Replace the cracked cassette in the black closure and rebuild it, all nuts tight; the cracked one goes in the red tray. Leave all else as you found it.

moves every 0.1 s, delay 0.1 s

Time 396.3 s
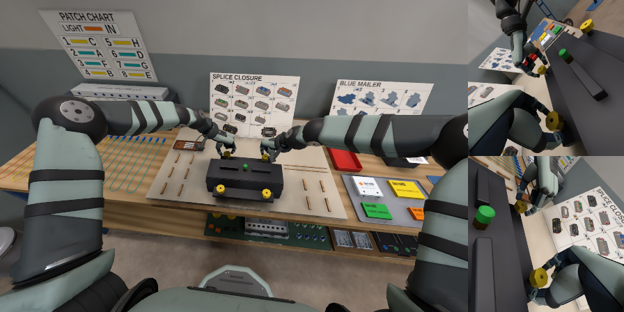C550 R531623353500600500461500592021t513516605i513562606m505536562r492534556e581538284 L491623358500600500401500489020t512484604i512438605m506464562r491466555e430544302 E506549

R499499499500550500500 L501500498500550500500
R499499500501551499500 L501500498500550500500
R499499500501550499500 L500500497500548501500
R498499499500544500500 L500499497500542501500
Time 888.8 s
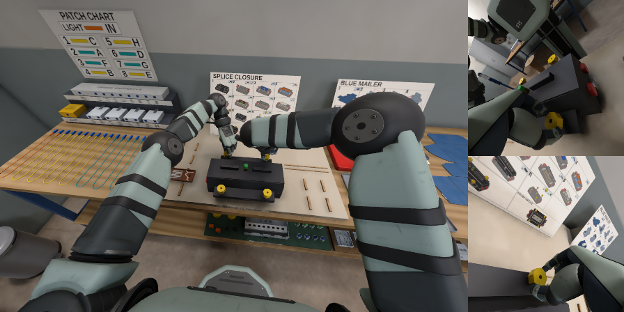C550 R531622353500600500565500576014t512522605i513559606m505537553r491536547e545535288 L491622357500600500451500587014t513478604i512442605m506462553r492464547e457570311 E506549

Rt500500499i500501499 L500499498500499500500i500499500
R500500499500499500500t500499500i500501500 Lt500501500
R500499499500498500500t501497500i500503500 L499499497500498500500t500503500i500497500
R500499499500496500500i500502500 L499499497500497500500i500496500
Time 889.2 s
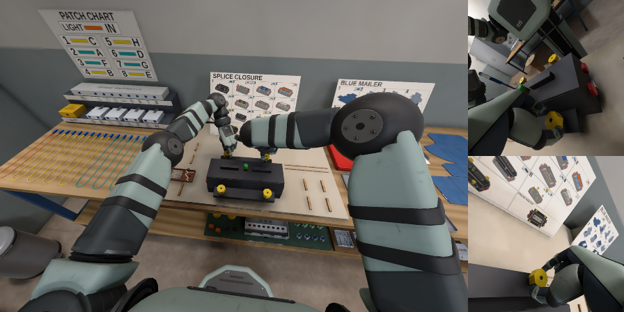C550 R531622353500600500565500576016t512520604i513560605m505537553r491536547e545535288 L491622358500600500450500587016t513479604i512439605m506462553r492464547e457570311 E506549

R500499499500487500500t500497500m500499502r500499502e515498500 L499499497500487500500t500504500i500498500m500501502r500501502
R501500499500472500500t500498500m500500505r500499504 L500499498500472500500i500501500m500501505r500501504
R502499499500459500500m500499506r500499504 L500499498500459500500m500502506r500502505
R502499498500452500500m500500505r500499505 L500498498500452500500m499501506r500501505
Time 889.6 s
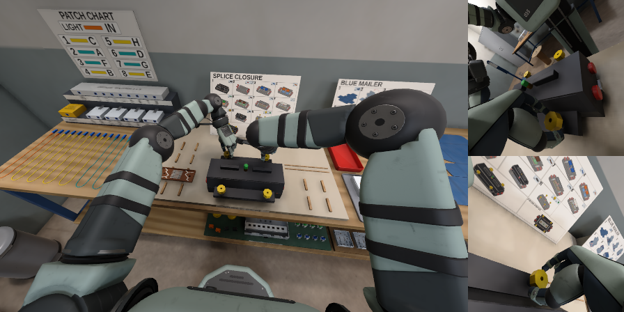C550 R531622353500600500548500588020t512517604i513562605m505537555r491535549e551533287 L491623357500600500434500575020t513483604i512437605m506463555r492465549e451563310 E506549

R501499498499450501500m500500504r500499504 L500498498500450500500m499500505r500501504e467460485
R501499499499449501500m500500503 L500499499500449499500
R501499500500448501500r500500502 L499500499500449500500
R501500501500448501500 L499499500500449500500r500500501
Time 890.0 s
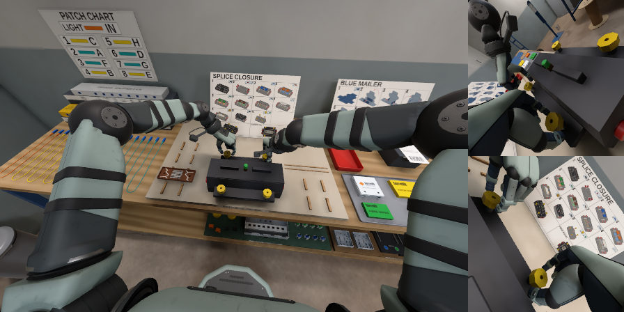C550 R531622353501600499470501595020t512517604i513562605m505536561r491534554e574532283 L491623357500600499400500504020t513484604i512438605m505464562r492467555e435543303 E506549

R501500500500449501500 L499499500501449500500
R501499500500449501500 L500499499501449499500
R500499499500448501500 L500499499501450499500
R500499499500448500500m500500501 L500499499500450500500
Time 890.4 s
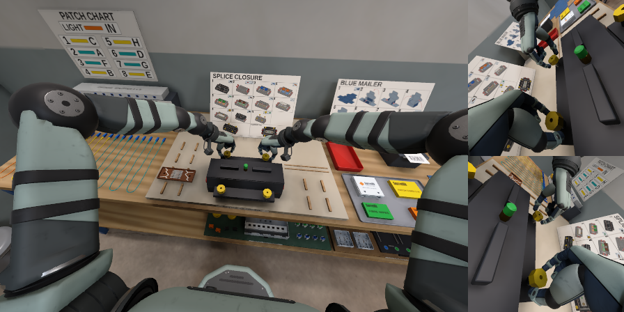C550 R531622354500600500419500558020t512517604i513562605m505536562r491534555e579538285 L491623357500600499418500443020t513484604i512438605m505464562r492467555e432536298 E506549

R500500499500449500500 L500499499500449500500
R500499499500449500500 L501499499500449500500
R500499498500449500500 L501499499501450500500
R500499498499450500500 L501500498500450500500
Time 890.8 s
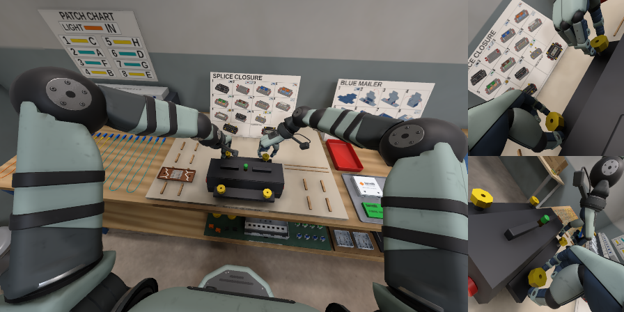C550 R531622354500600500401500487020t512517604i513562605m505536562r491534555e573549294 L490623357500600499477499403020t513484604i512438605m505464562r492467555e444531296 E506549

R499499498499455500500 L501500498500454500500
R500500498500462499500e461551513 L501500498500461500500
R500499497500471499500e461543507 L501500498500470500500
R499498496499484500500 L500500498500484500500
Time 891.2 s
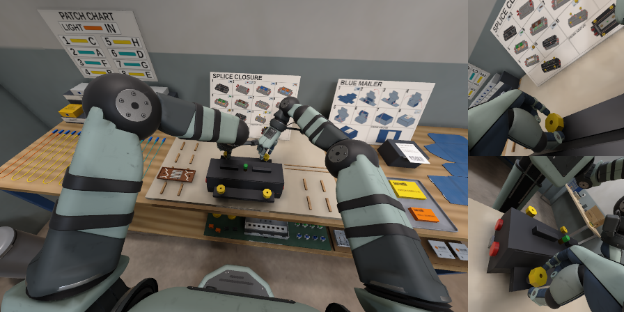C550 R531622354500600501433500426021t512517604i513563605m505536563r491534555e555572301 L490622357500600500546500411020t513484604i512438605m505464562r492467555e466535296 E506549

L500500498500495500500
hold
L500499499500500500500
hold
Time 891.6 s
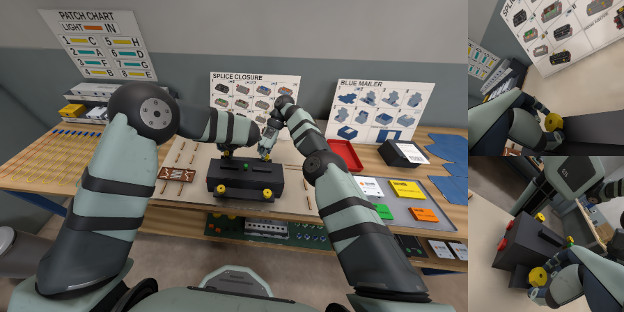C550 R531622354499600499440499420020t512517604i513563605m505536563r491534555e552576302 L491622357500600500554500416020t513484604i512438605m505464562r492467555e467536296 E506549

Lt500499500
Rt500504500i500496500e501497500 Lt500496500i501505500
Rt500505500 Lt500495500
Ri500501500 Lt500495500i500505500
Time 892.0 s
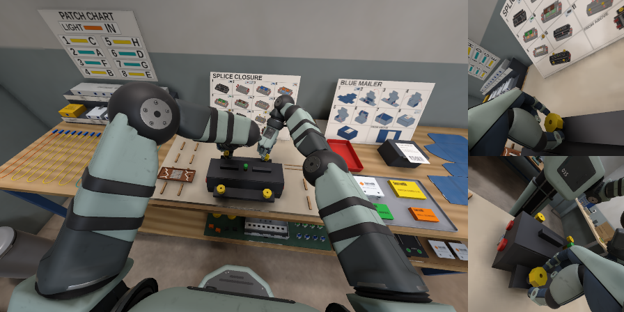C550 R531622354500600499440499420019t512517604i513562605m505536563r491534555e552575302 L491622357500600500554500416019t513482604i512439605m505464562r492467555e467536296 E506549

R500499497501501500500t500504500i500501500e502498500 L499499499500501500500t500496500i500505500
Rt500503500e502497500 Lt500498499i500502499
R500499497500501500500t500503500 L499500499500501500500t500493498i501507498m500500499r500499499
R501500497500502500500t500503500 L500500499500502500500t501487497i502512497m500500497r500500497
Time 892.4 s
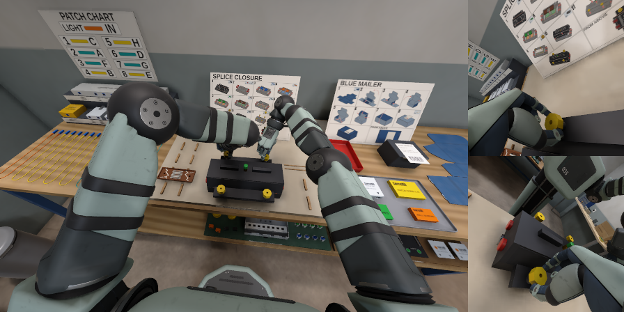C550 R531622354500600500439500421014t513523604i513563605m505536563r491534555e553574302 L491623357500600500553500415015t513480605i513442606m505464562r492467555e467536296 E506549

R500500496500504499500t500503500 L500499499500504500500t501486496i502513496
R501499496500515499500t500503500 L500499499500514500500t500486496i501513496m500500497r500500498e484498501
R500499496500529500500t500501499i500496499 L499499500500528500500t500486496m500500497r500500498
R500499497501540501500t501507498i501491499m500500498r500500498 L499498500500540500500r500500498
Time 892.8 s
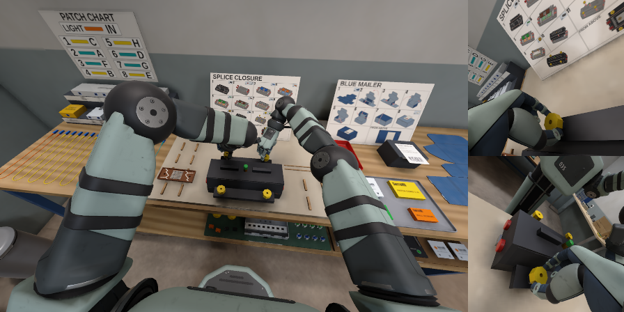C550 R532622354501600500428500431012t512525605i513563605m505536563r491534555e561565300 L491623357500600500540500408013t513479604i513444605m505463558r492466552e461533296 E506549

R499499497501547500500t502512496i501486497m500500497 L498498500501546500500m500500497r500500498
R499499498500550500500t503514496r500500498 L498498500501549500500
R500499498500552500500i502487497m500500497r500500498 L498498500500551500500m500500498r500500498
R500499499501551500500t503515496m500500497r500500498e526473478 L498498500500552500500m500500498r500500498
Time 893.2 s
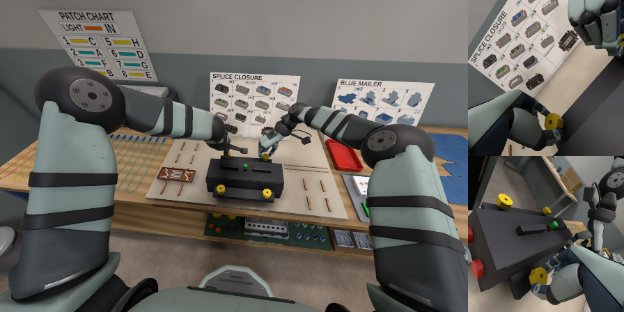C550 R531622354500600500402500482011t512524604i512560605m505536560r491534554e572551294 L491623357499600500483499401013t513479604i512444605m505463555r492466550e446531296 E506549

R499499499501551500500r500500498 L498498500500552499500
R499499498501551500500t502514496i501488497m500500497r500500498 L499498501500552499500
R499500499500551500500 L499498501501551499500m500499499r500499499
R499500499500551500500m500500497r500501498 L499498501501552500500
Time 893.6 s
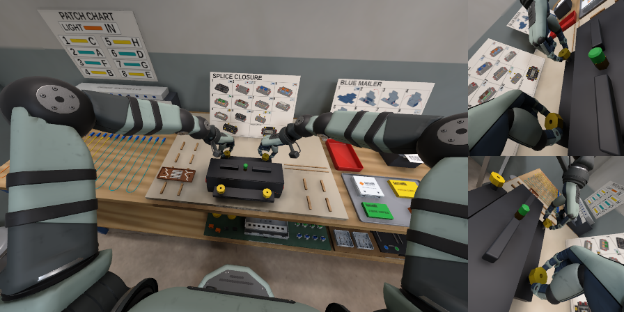C550 R531622354500600500421500561011t512524604i514560605m505536556r491534551e581538284 L491623357500600499416499446013t514479604i512444605m505463553r492466548e432537299 E506549

R499500499501552499500 L499498501500552500500
R499500499501551499500 L499498500500552500500
R499500500501551499500t503514496m500501499r500501498 L499498500500552500500t498486497r499499499
R499500500500552500500 L500498499500552500500
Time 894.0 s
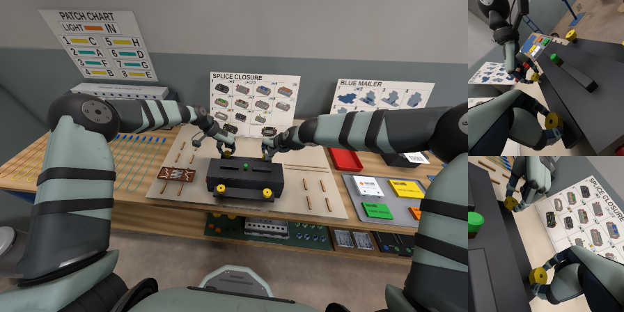C550 R531622353500600500473500596011t512524604i513560605m505536554r491535549e574533284 L491623357500600500400500508013t515478604i512443605m505462553r492465548e437545304 E506549

R499500500501552500500 L500499499500551500500
R499500500501548499500 L500499499501548500500t497487496i503515496r500499500
R499500500500541499500 L500499498501541501500e538546507
R499500500500529500500 L501499498500528501500
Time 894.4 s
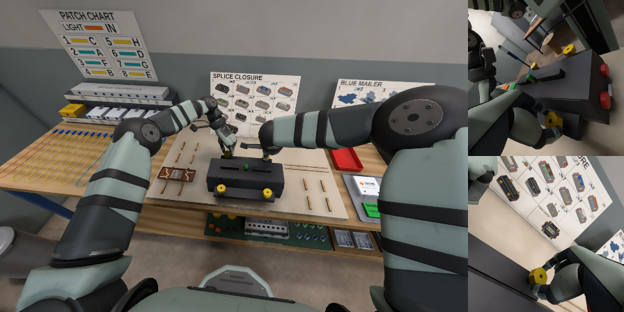C550 R532622353500600500543500590012t512524604i513559605m505537553r491536548e554533288 L491622358501600500430500572012t514477604i512442605m505462553r491464547e450562311 E506549

R499500500500514500500 L501499498499514501500
R500500500500504500500
hold
hold
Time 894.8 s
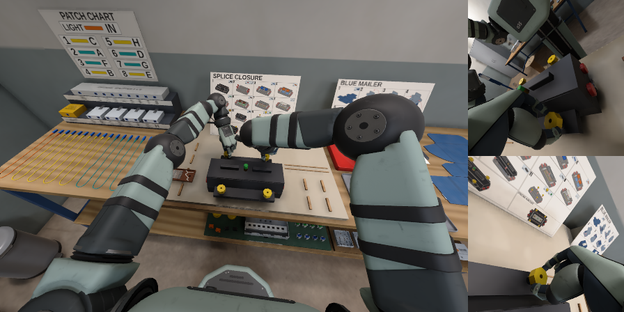C550 R531622353500600500565500576012t512524604i513559605m505537553r491536548e546536289 L491623358500600500451501587012t513477604i514442605m505462553r491464547e458572311 E506549

Rt502508498i500495499 Lt499494499i500508499
Rt501500500i500499500 L500499498t501500500i500501500
Rt500499500i500501500 L500499498501499500500t500501500i500499500
R500500500500499500500
Rt501500500i500501500 L500499498500499500500t499501500i500500499
R500500499500499500500i500502500 L500500497t500501500i501500500
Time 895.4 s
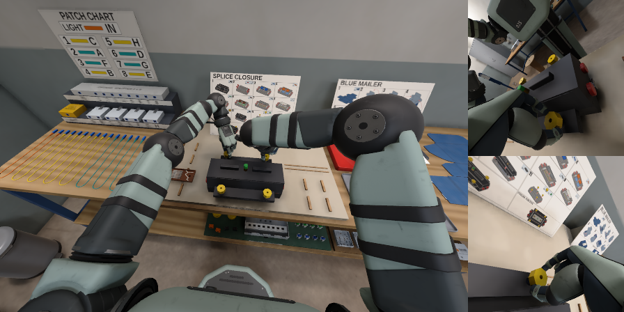C550 R531622353500600500565500576015t511521605i513561605m505537553r491536548e546536289 L491623358500600500451500587015t513478604i513439606m505462553r491464547e458571311 E506549

R501500499500497500500t500498500i500503500 L500500497500497500500t500503500i501498500
R501500499500493500500t500498500i500501500 L500499497500493501500t500503500i500497500
R501499499500480500500i500499500e522496498 L499499498500479501500i500498500
R500499499500465500500i500498500 L500498498500465500500t500503500i499500500m500501503r500501503
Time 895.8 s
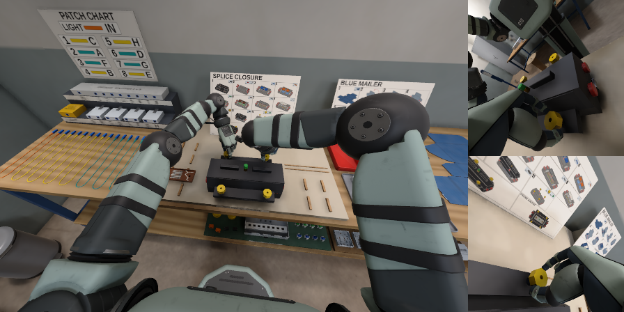C550 R531623353500600500561500579018t512520605i513563605m505537553r491536548e548535289 L491623358500600500447500585018t513480604i514437606m505462553r491464547e456569311 E506549

R501499499500455500500t501499500m500500502r500499502 L499498498500455499500i499501500m500501506r500502505
R501499498499450500500 L500498498500451499500m500501506r500502505
R502499499499448501500t500499500 L499498499500448500500m500500505r500501504e469459483
R501499500500448501500t500499500m500499502r500500501 L500499499500448500500m500500504r500501503
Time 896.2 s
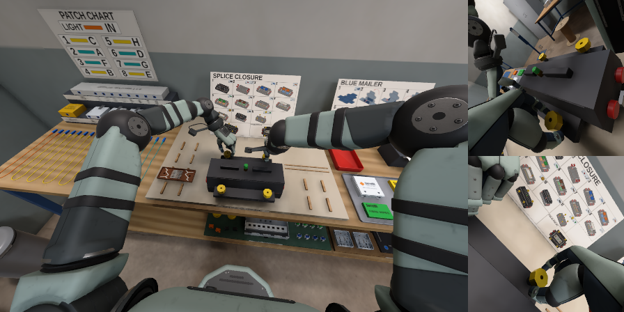C550 R531622353501600499506500600018t512518605i513561605m505537555r491535549e565532285 L491623357500600500409500541020t513483604i513437605m505464558r491466551e443552307 E506549

R501499500500448501500t500498500r500500501 L499499499500449500500r500500503
R500499500500448501500m500499504r500499503 L499499499500449500500
R500499500500448501500i499501501m500500505r500499504 L499499500501449500500
R500499500500448501500 L500499499501450500500
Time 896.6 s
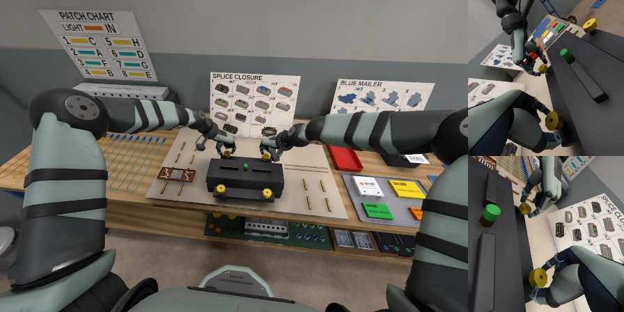C550 R531622354500600500430500571019t512517605i513561605m505536558r491534551e580538285 L491623357500600499409499459020t513483604i513438605m505464562r491466555e433536298 E506549

R501500500500448500500i500501500r500500503 L500499499501450500500
R501500500500449500500m500500501 L500499499500449500500e525489496
R500499499500449500500m500500501 L501499499500449499500
R499499498499449500500 L501500499501449499500
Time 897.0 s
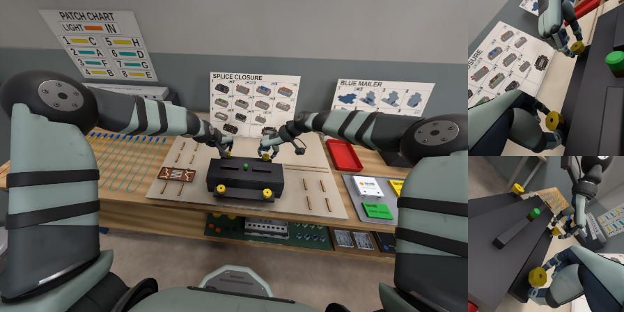C550 R531622354500600500401500514020t512517605i513562605m505536561r491534555e577545290 L490623357500600499452499412020t513483604i513438605m505464562r491466555e439532296 E506549

R499499498499448500500 L501500498501449500500
R500499498499450500500e461550521 L501500498500450500500
R500499498500459500500 L501500498500459500500
R499498498500469500500e462542509 L501500498500468500500
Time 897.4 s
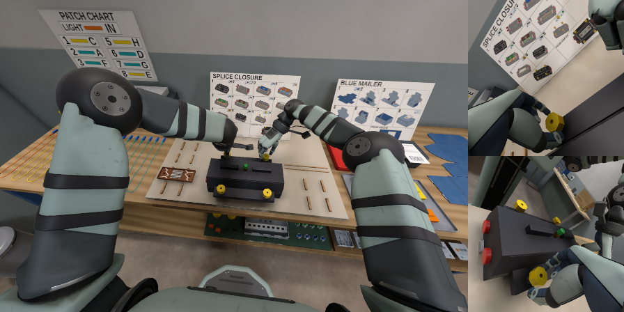C550 R531622354500600500422500437021t512517605i513563605m505536562r491534555e560565300 L490623357500600500530500405020t513483604i513438605m505464562r491466555e461533295 E506549

R499498497500478499500i500499500 L500500498499477500500
R499498496499489500500i500498500
R500499496500497500500i500498500e492509501 L500499499500497500500
Ri500498500
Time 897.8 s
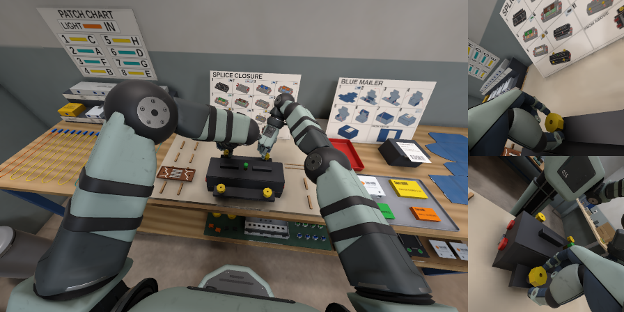C550 R531620354499600500441500419021t512516605i513563605m505536562r491534555e551574302 L491621357500600500554500416020t513483604i513438605m505464562r491466555e467535295 E506549

hold
R500499496i500498500
hold
Rt501502500 Lt500499500i500502500
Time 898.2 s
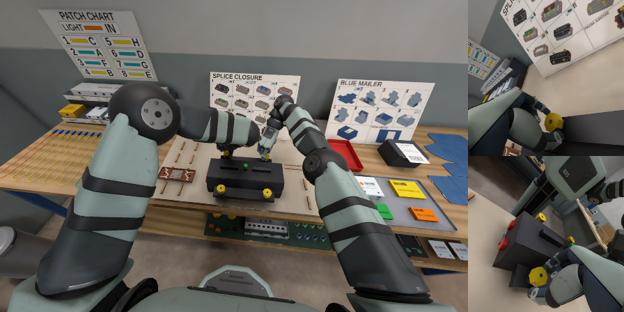C550 R531622354500600500441500419021t512516605i513563606m505536562r491534555e551575302 L491623357500600500554500416020t513483604i513438605m505464562r491466555e467536296 E506549

R500499496t501506500i500499500 Lt500496500i500505500
Li500505500
R500500496500501500500t500505500 Lt500496500i500505500
Rt500505500 L500500499500501500500t500501500i500506500
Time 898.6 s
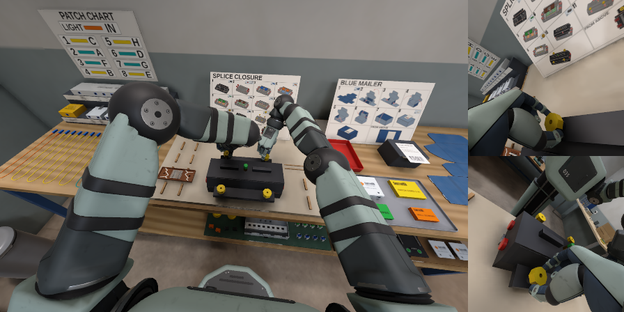C550 R531622354500600500441500420015t513522605i513563606m505536562r491534555e552574302 L491623357500600500554500416015t513480604i513442606m505464562r491466555e467536296 E506549

Rt500504500 Lt500499500i500503499
R499499496500501500500t500504500 L499500499500501500500t501493499i501507498m500500499r500500499
R499499496500503500500t500503499i500495499 L500500498500502500500t501487497i501511496m500500497r500500497
R500500496500505500500t500508497i501490498m500500499r500500499 L500499498500505500500t501485496i501513496
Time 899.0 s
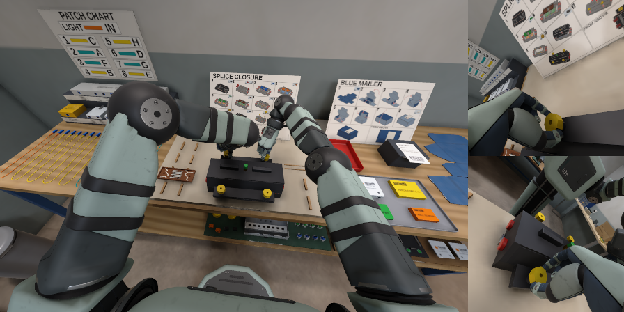C550 R531622354500600500439500420013t513524605i513563606m505536562r491534555e552573301 L491623357500600500553500415014t513480604i513444605m505464561r491466555e467536296 E506549

R501500497501516499500t501514496i502485497m500500497r500500497e521485498 L500499499500517500500i502513496m500500497
R500500497501529500500t502514496 L499499500500530500500i502514496m500500497r500500498
R500499497500541501500m500500497 L499498500500539500500r500500498
R500500497500548500500m500500497r500500498 L499498500501546500500m500500497r500500498
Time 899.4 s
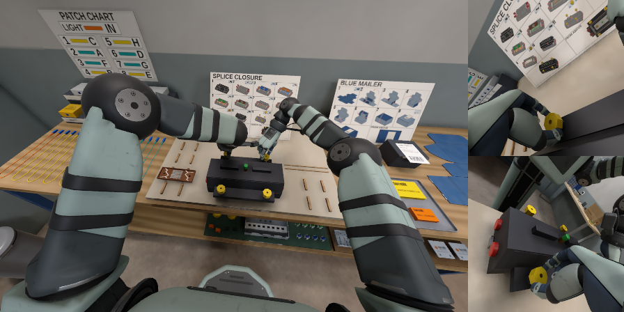C550 R531622354500600500419500441011t512525605i514560605m505536559r491534552e561565300 L491623357500600499525500403013t513479604i512444605m505464557r491466552e461533296 E506549

R500500498500551500500r500500498 L498498500501550499500
R499500498500552500500m500500497r500500498 L498498500500551499500m500500498r500499498
R499500498500552500500r500501498 L498498500500551500500
R500500498501552500500e518476480 L499498500500551500500m500499498r500499498
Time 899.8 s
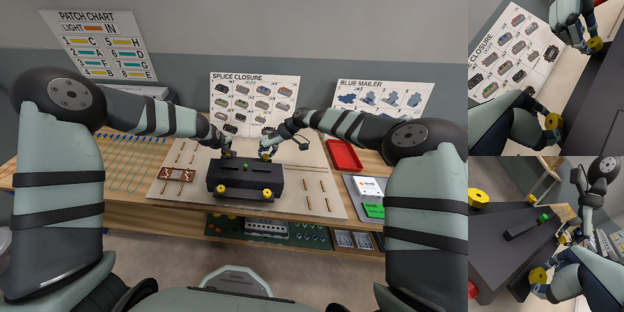C550 R531622354500600499402500520012t512524605i514559605m505536555r491534550e576543290 L491623357500600499447499415013t514479604i512444605m505464554r491465549e438532296 E506549

R500501498501552500500t503515495i500489497m500501498r500501498 L499498500500551500500
R499501498500551499500 L499498500500552500500
R499501499500551499500 L499498500500552500500t498486496r500499499
R499501499500552499500m500501499r500501498 L499498500500552500500
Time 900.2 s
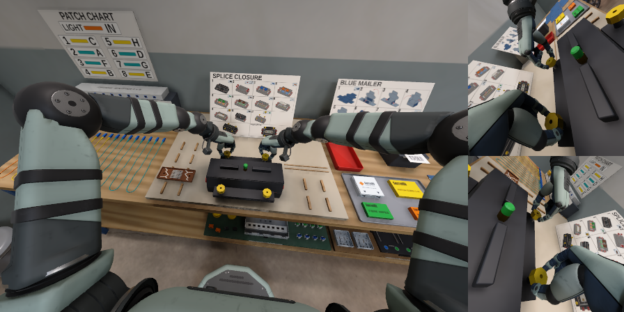C550 R531622354500600499441500581012t512524604i512559605m505537553r491535548e578535284 L491623357500600500404500473013t514479604i512444605m505463553r491464548e434539300 E506549

R499500499501552500500 L499498500500551500500
R499500500501552499500 L499498500500551500500
R499500500500552499500 L499498499500552500500
R499500500500552499500 L499499499500552500500
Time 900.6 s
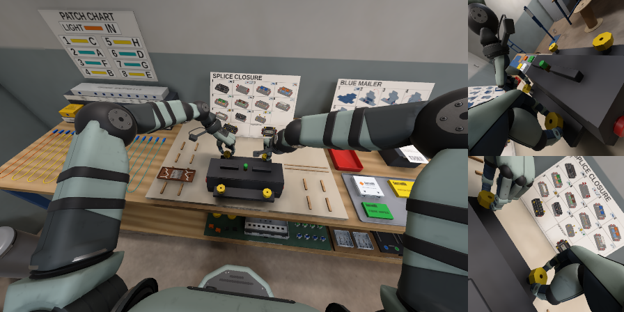C550 R531622353500600499511501599013t512524604i512559605m505538553r491536546e562531285 L491623357501600500411501545013t514478604i512443605m505463553r491464547e443553308 E506549

R499500500501548499500e453514514 L499499499500547501500t498488497i503515496e538549512
R499500500501541499500 L500499499500539501500
R500500499501528500500 L500498498500526501500
R500500499500514500500 L500499498500512501500
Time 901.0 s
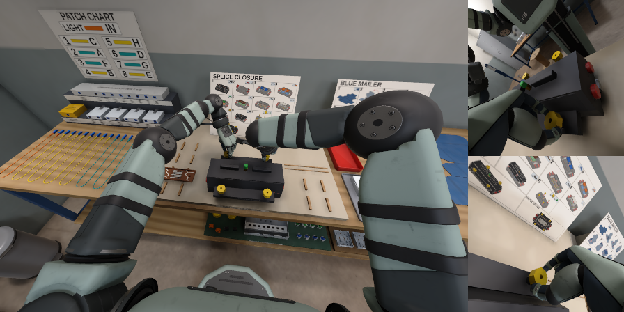C550 R531623353500600500560500580013t512524604i512559605m505538553r491536546e549535289 L491623358501600500446500584012t513477604i513442606m505463553r491464547e454567311 E506549

R500500500
hold
L500500498500500500500
hold
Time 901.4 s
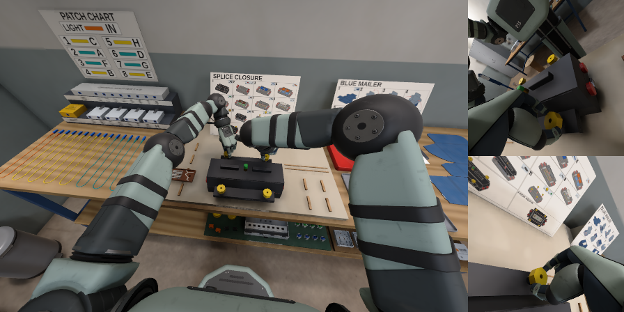C550 R531623353500600500566500576013t512524604i512559605m505538553r491536546e546536289 L491623358501600500452500588012t513477604i513442606m505463553r491464547e458572311 E506549

hold
L500499498
hold
Rt502508498i501494499 Lt500495499i501509498
Rt500501500i500499500 L500499498500499501500t500499500i500501500
R501500500500499500500t500499500i500501500 Lt500501500i500499500
L500499497
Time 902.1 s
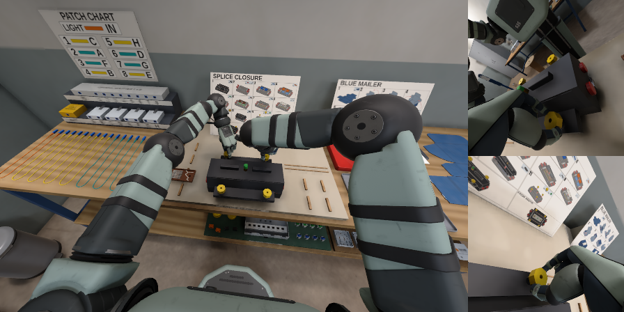C550 R531623353500600500565500576014t512522605i512560605m505538553r491536546e546536289 L491623358501600501452500588014t513478604i513440606m505463553r491464547e458571311 E506549

Rt501500500i500501500 L501499497499498501500t500501500i500500499
Ri500502500 Lt500501500i500499500
R501500499500498500500t501498500i500503500 L500499497500498501500t500504500i500497500
R500500499500496500500i500501500 L500499497500497500500t500503500
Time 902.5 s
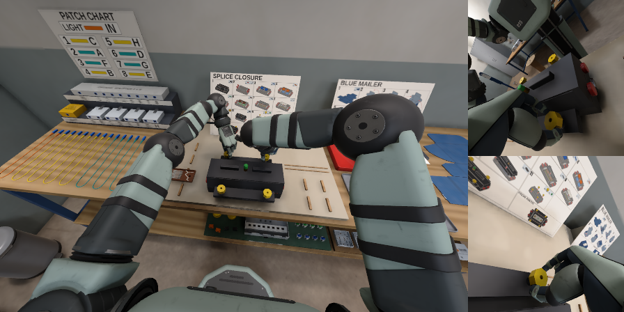C550 R531623353500600500565500576017t512520605i512561605m505538553r491536546e546536289 L491623358500600500450500587016t513479604i513439606m505463553r491464547e458571311 E506549

R500499499500490500500i500499500 L500499497500489500500t500503500m500501503r500501502
R500499499500479500500 L500499497500474500500t500502500i499500500m500500505r500501504
R501499499500469500500t500498500m500499504r500499504 L499498498500461500500m500500505r500501504
R501499498500463500500m500499505 L499498498500453500500i500501500m500500505r500501504
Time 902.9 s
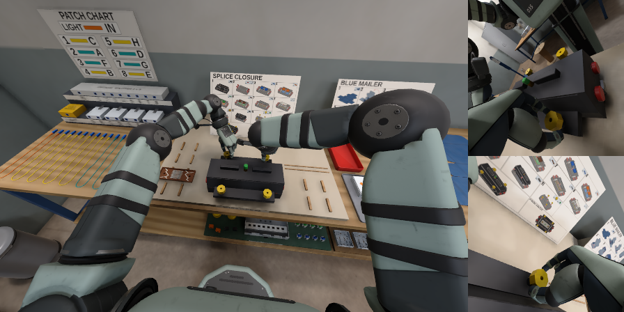C550 R531623353500600499540501591018t513519605i512561605m505538554r491536547e554533287 L491623357500600500424500565020t512482604i513437606m505463557r491465551e448560310 E506549

R501499499500460500500t500498500i500501500m500500505r500499504 L500499498500450500500t500501501m500500504r500501504
R502499499500459501500m500500505r500499504 L500499499500450500500m500500504
R502499499500459501500m500499504r500499504 L500499500500450500500t500501500r500501502e476470483
R501499500500459501500m500500502r500499504 L500499500501450500500
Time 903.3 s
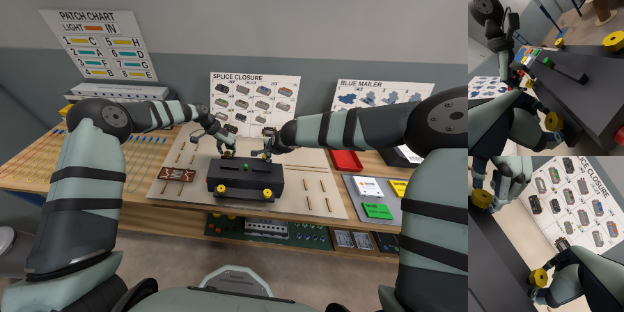C550 R532623353500600500491500600020t513517605i512562605m505537560r491535552e566531285 L491623357500600499400500507021t512483605i513437606m505463562r491466554e439546305 E506549

R500500500500459500500m500500502 L499499499501450500500
R500499500500459500500 L499499499501450499500
R500499499500459501500 L499499499501450499500
R501499499500459501500 L500499499500450500500
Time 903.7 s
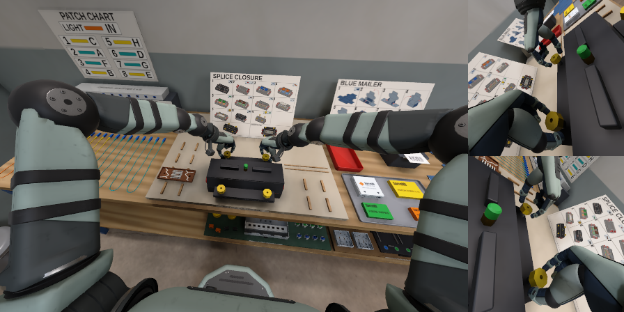C550 R531622354500600500437501577020t513517605i512562605m505537562r491534555e577534284 L491623357500600500421500439021t512484604i513437606m505463562r491466555e433536298 E506549

R501500500500459500500 L501499499500450500500
R500500500500459500500 L502499499500450500500
R500500499500459500500 L501500499500450500500
R499499499500459500500 L501500499500450500500
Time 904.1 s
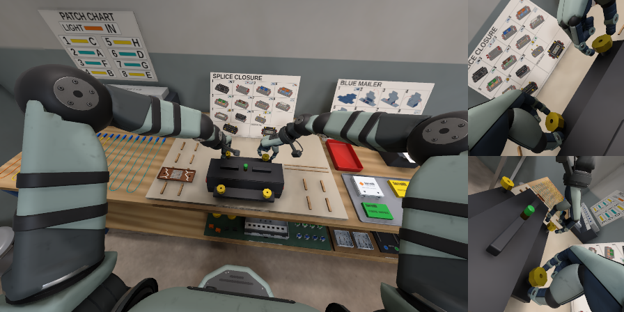C550 R531622354500600500404500528020t513517605i512562605m505537562r491534555e578541288 L490623357500600499481499402021t512484604i513437606m505463562r491466555e444530295 E506549

R499499499500462500500 L501500498500452500500
R499499498499467500500 L500500498500459500500
R499499498499477500500 L500500498500470500500
R499499498500489500500 L500500498500485500500
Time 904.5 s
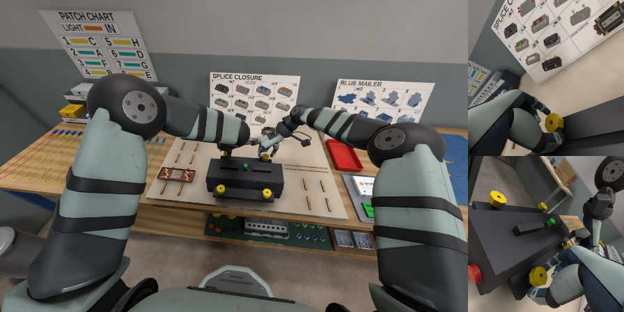C550 R531622354500600500403500475020t513517605i512562605m505537562r491534555e570553295 L490623357500600500546500411021t512484604i513437606m505463562r491466555e466534295 E506549

R499499498500497500500
hold
hold
hold
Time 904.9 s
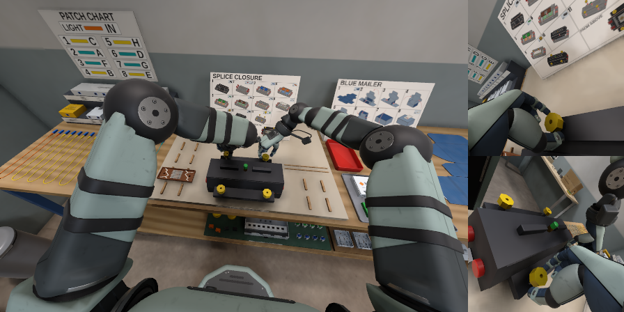C550 R531622354500600500404500472020t513517605i512562605m505537562r491534555e570553296 L491623357500600500550500413021t512484604i513437606m505463562r491466555e467534295 E506549

Rt500502500 Lt500499500i499503499
R498500498t500505500i500496500 Lt500496500i499506499
R498499498500501500500t500505500 L499500499i500506500
R499499498t500505500i500496500 L499500499500501500500t500496500
